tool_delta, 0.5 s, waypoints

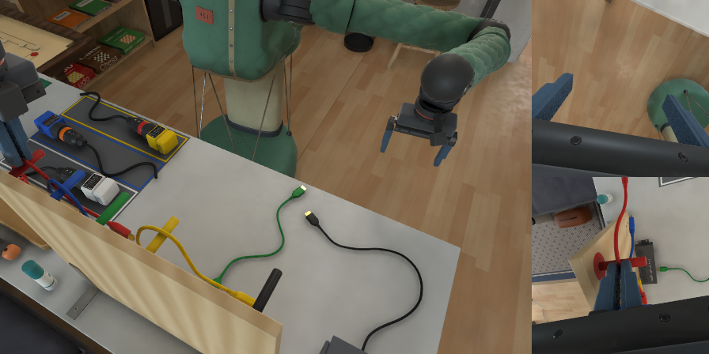R -337 370 327, -8 99 -15, 46 17 87, 4. L 334 622 554, 0 100 0, -94 0 35, 110. Camera 743, 0 79 61, 100 0 0

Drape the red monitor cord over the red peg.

R500500500500500500516 L500500500500500500500
